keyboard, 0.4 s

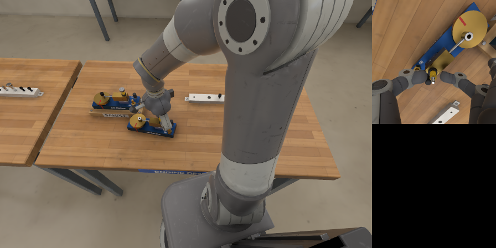R -106 638 424, -2 100 2, -49 -3 87, 23, tips 0 -25 158, 30 112 166, 0 22 160, -30 114 166. Base. Camera 720, 0 85 53, 100 0 0

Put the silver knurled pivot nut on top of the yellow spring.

> a2 r34 w5 q1 z11 thumb 0 -4 1 index 0 7 -5 middle 0 5 0 ring 0 4 -4
